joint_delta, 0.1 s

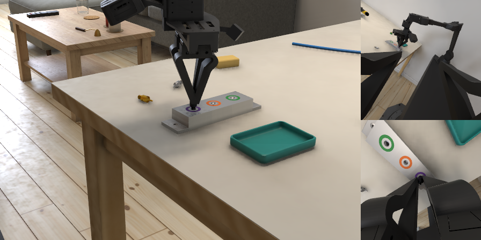R joints 39 37 72 0 72 -120, 460 -153 41, -1 -1 -100, -37 -93 1, 9. L joints 48 -23 152 142 38 46, 241 154 225, 33 -93 -12, -89 -35 29, 66. Camera 132 -674 275, 47 79 -40, 86 -51 0

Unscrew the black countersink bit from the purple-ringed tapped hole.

R499498503500498248491
